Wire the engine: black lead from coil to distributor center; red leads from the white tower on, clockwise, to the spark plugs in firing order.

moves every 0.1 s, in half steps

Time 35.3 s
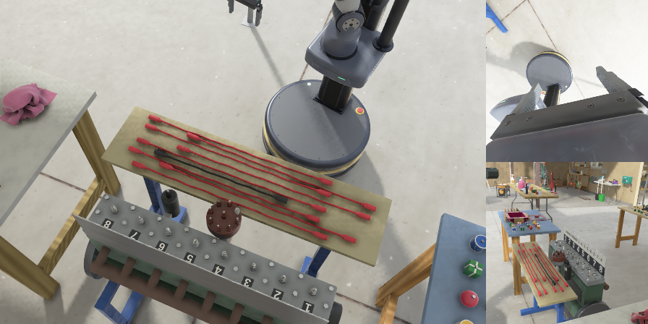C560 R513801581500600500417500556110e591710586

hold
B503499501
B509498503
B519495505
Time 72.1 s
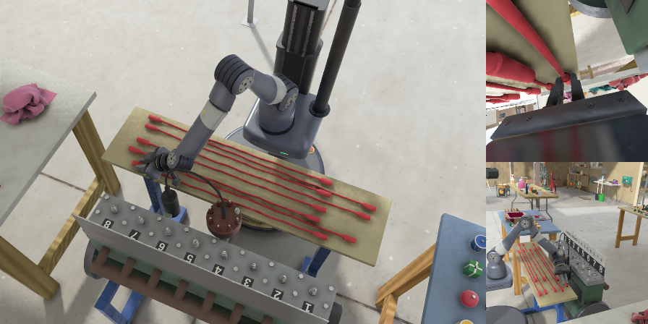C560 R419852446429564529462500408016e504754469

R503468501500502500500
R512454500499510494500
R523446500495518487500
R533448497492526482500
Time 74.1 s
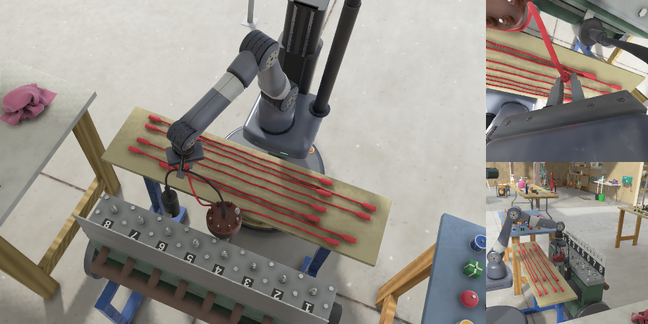C560 R467819425498600509403500478016e522740482

R551500473474528495500
R550498471475528496500
R552498470474528499500
R551498473473528502500
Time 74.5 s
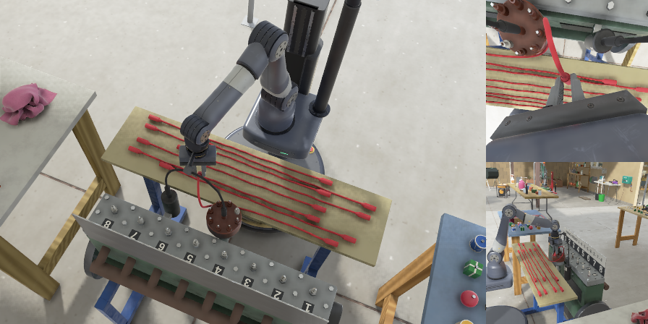C560 R477819419500600492400500496016e529736488

R550498471473528502500
R550498471473528502500
R550498471474528503500
R550496471475528505500
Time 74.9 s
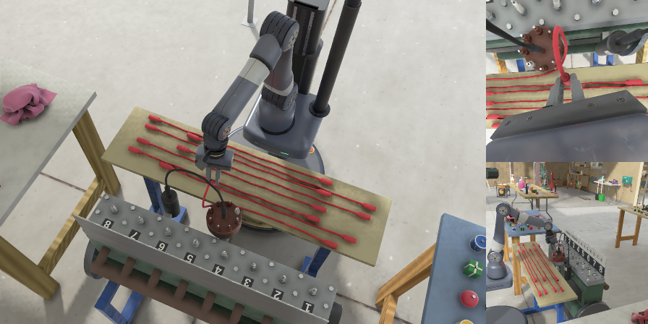C560 R490819412493595471402500521016e537734495

R550496471475526508500
R550498471476526510500
R550500471476528510500
R547500470477528511500
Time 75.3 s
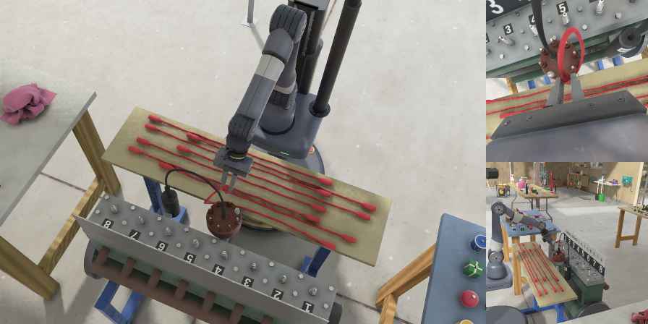C560 R499819406482589458408499538016e543732501

R546504471477528511500
R541508471478528510500
R534510471480524509500
R514508473487514505500
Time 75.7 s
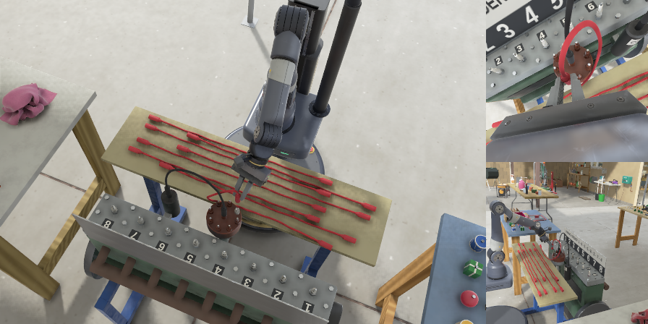C560 R509821400465579450418499557016e545732500

R494506478
R489504485498502501500
hold
R498498501
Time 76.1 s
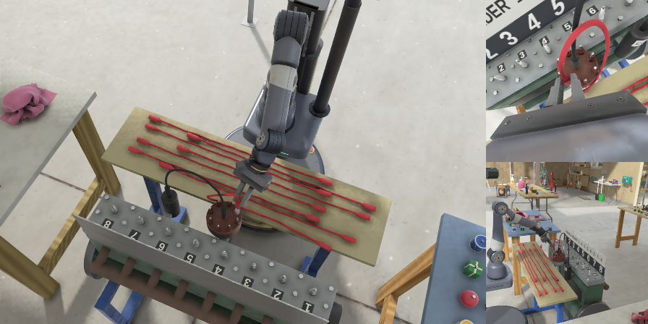C560 R509822396461576448420500560016e544733496

hold
hold
hold
R498500501
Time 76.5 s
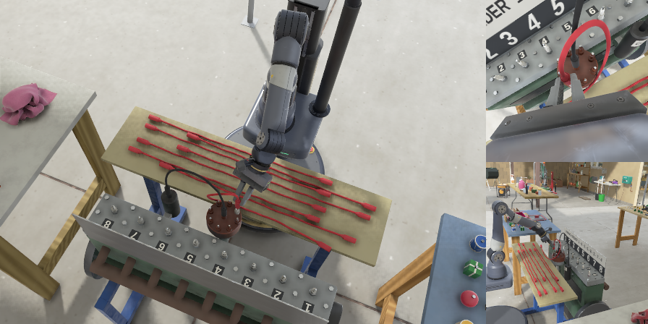C560 R509822396461576448420500560016e544733497

hold
hold
R498498501
hold
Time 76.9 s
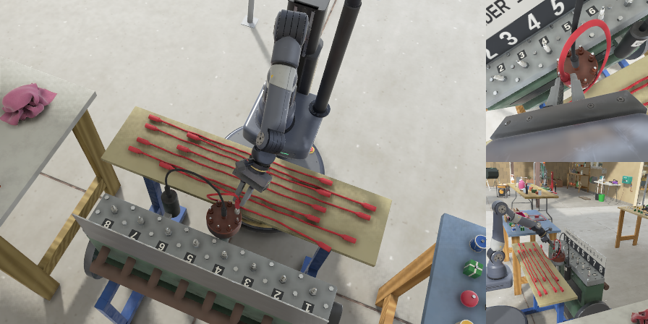C560 R509822396461576448420500560016e544733497

hold
R498506501
R500514500
R500520500
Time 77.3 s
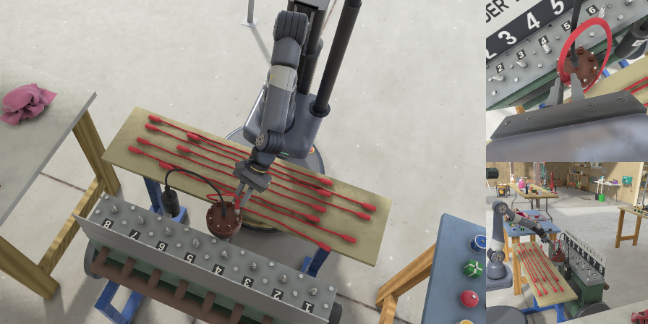C560 R508823396461576448420500560016e544733496

R500520500
R498522501
R499524503
R499524503
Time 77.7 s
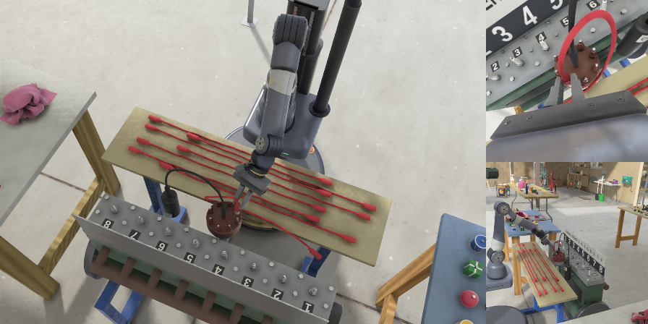C560 R508827395461576448420500560016e544733493

R500524500
R500530500
R500536500
R498532501
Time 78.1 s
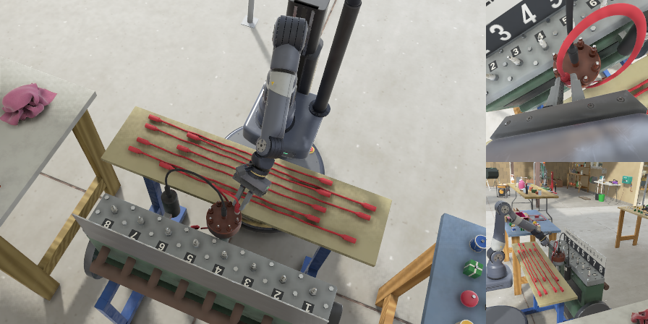C560 R508830396460575447420500560016e543734491

R498528501
R498516501
R498506501
R498500501
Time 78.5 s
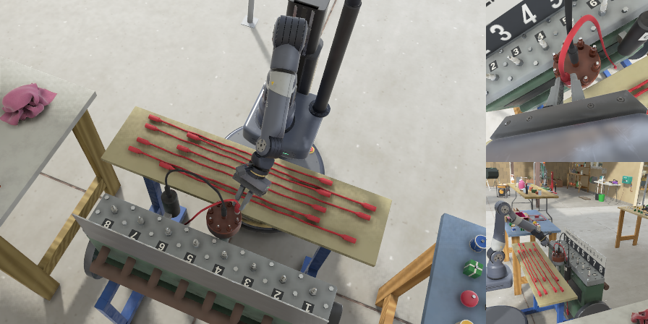C560 R508830396460575447420500560016e543734492

R498496501
hold
hold
hold
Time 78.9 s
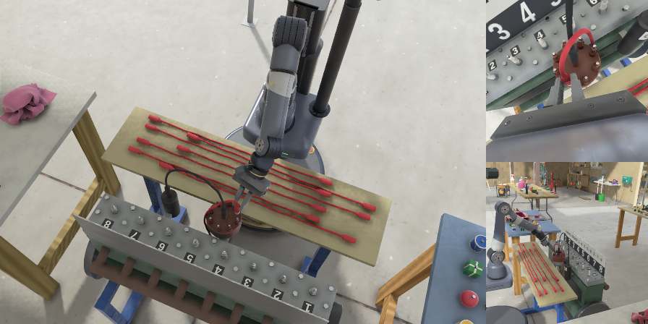C560 R508830395461576448420500560016e543734492

hold
hold
hold
hold
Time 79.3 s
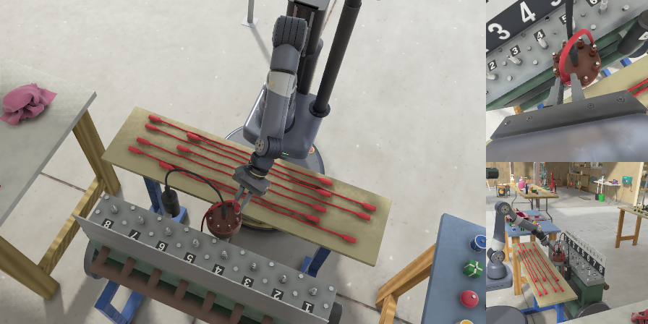C560 R508830395461576448420500560016e543734491

hold
hold
hold
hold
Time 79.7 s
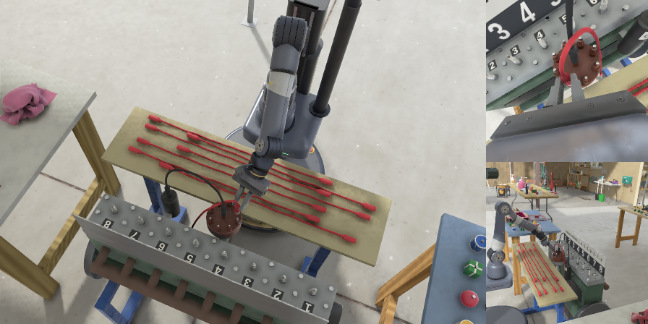C560 R508830395461577448420500560016e543734491

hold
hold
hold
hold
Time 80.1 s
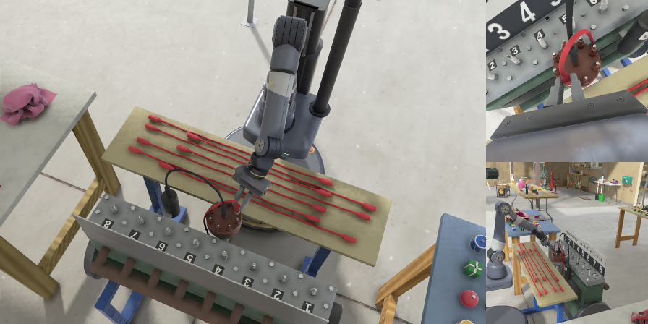C560 R508830395461577448420500560016e543734491

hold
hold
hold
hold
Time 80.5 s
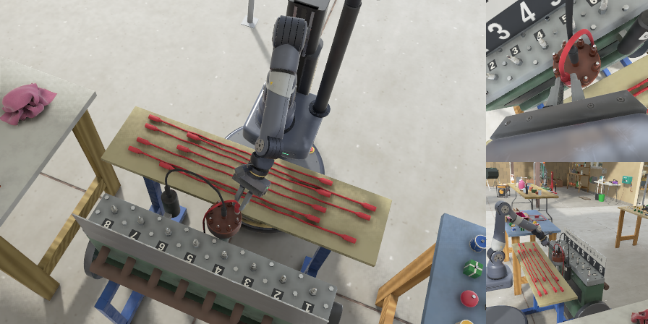C560 R508830395461577449420500560016e543734491

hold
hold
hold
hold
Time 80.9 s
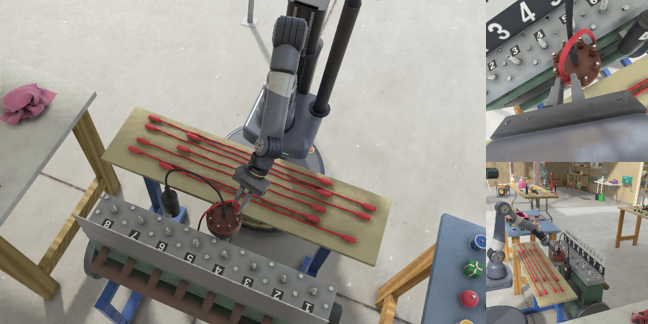C560 R508830395461577449420500560016e543734491

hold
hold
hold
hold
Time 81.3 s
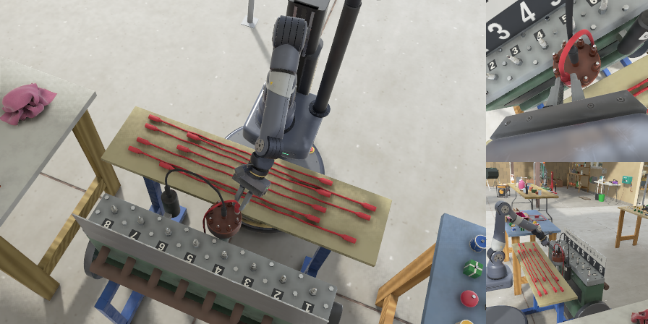C560 R508830395461577449420500560016e543734491

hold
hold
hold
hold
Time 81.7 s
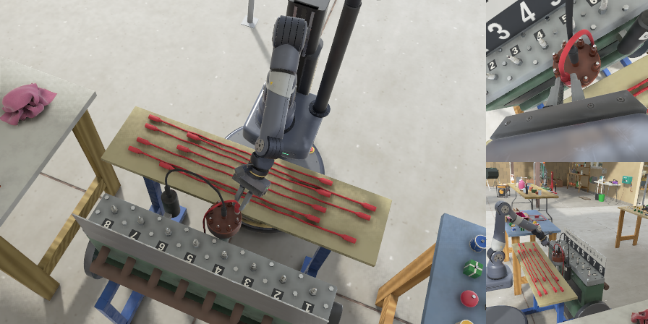C560 R508830395461577449420500560016e543734491

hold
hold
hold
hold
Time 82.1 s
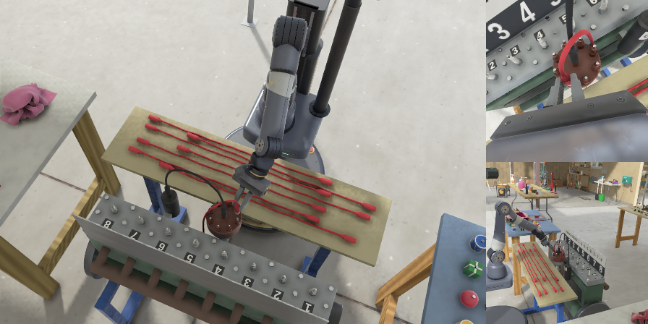C560 R508830395461577449420500560016e543734491

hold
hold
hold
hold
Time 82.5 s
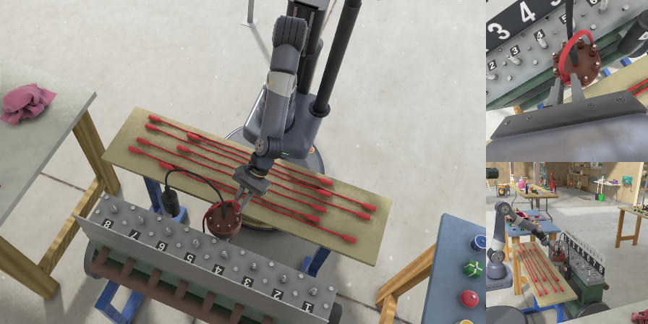C560 R508830395461577449420500560016e543734491

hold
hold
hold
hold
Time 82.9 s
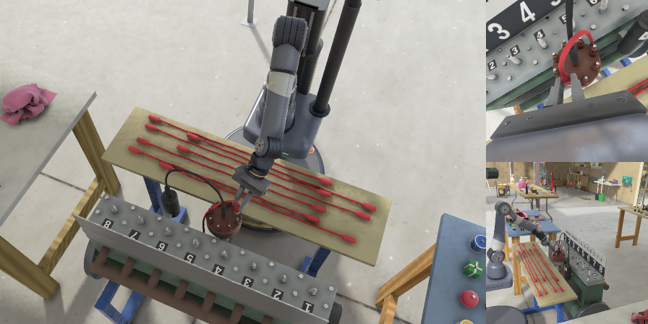C560 R508830395461577449420500560016e543734491

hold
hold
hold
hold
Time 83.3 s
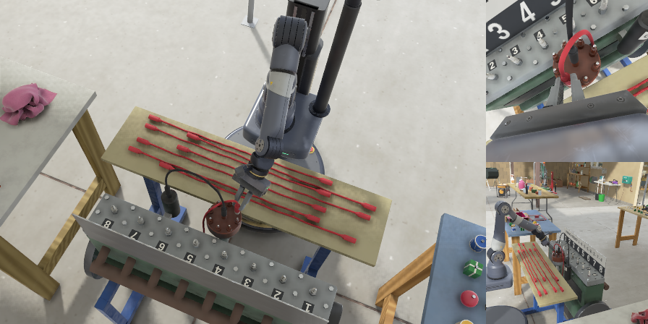C560 R508830395461577449420500560016e543734491

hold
R501492502
R501488502
R501480502
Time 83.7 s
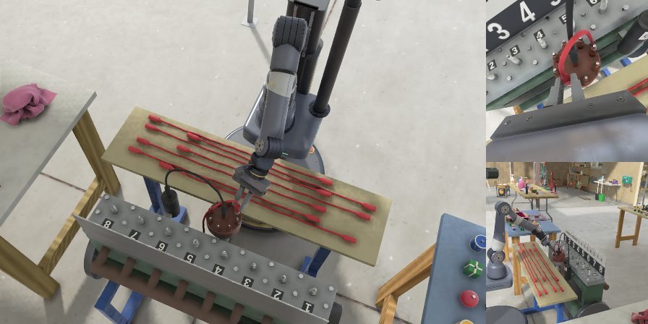C560 R508830395461577449420500560016e543734492

R499474503
R499468503
R501466502
R499474503
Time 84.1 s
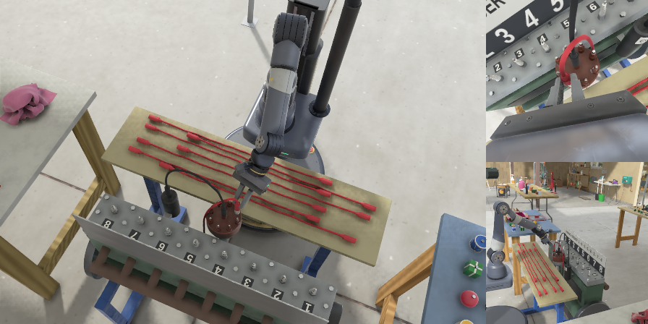C560 R508825395461576448420500560016e544733494

R499484503
R499484503
R498486501
R498492501
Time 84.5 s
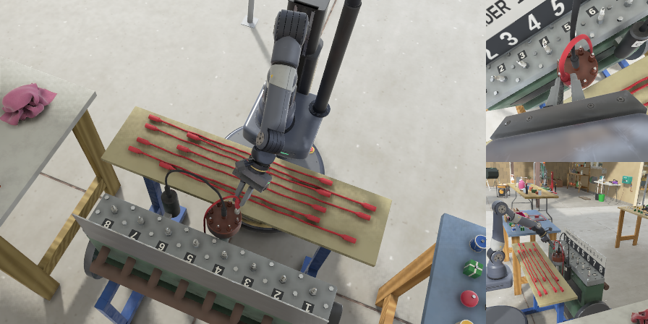C560 R509822396461576448420500560016e544733497

hold
R501498502
hold
hold
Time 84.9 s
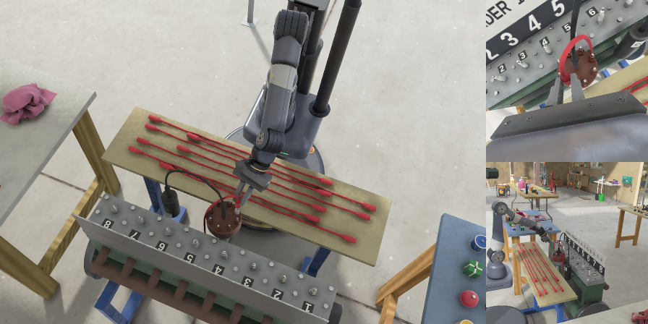C560 R509821396461576448420500560016e544733497

hold
hold
R500488507500502500500
R502474515498502497500
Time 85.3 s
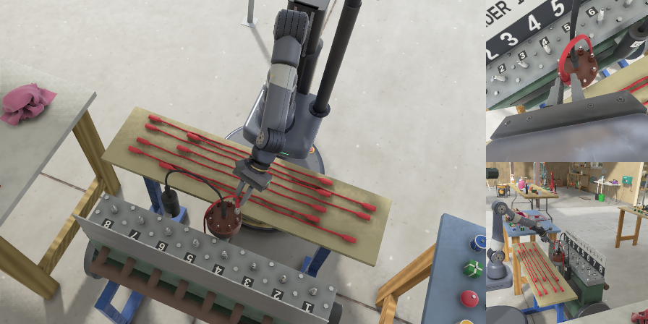C560 R509820396461577449421500561016e545733498

R505450525496506493500
R506428534497508490500
R500412532498512489500
R492404526498514489500
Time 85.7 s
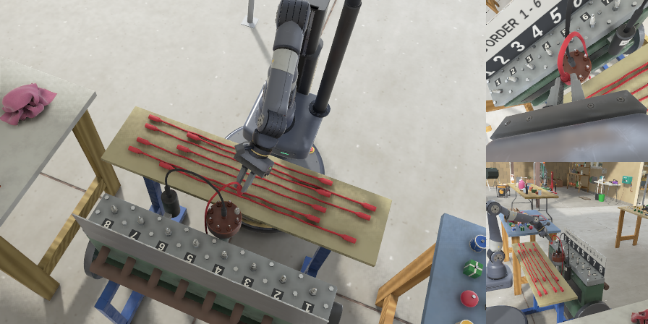C560 R509806402463578449425507565016e547732510

R487404521497516490500
R483402519497516490500
R481402516498516489500
R482402513498516489500
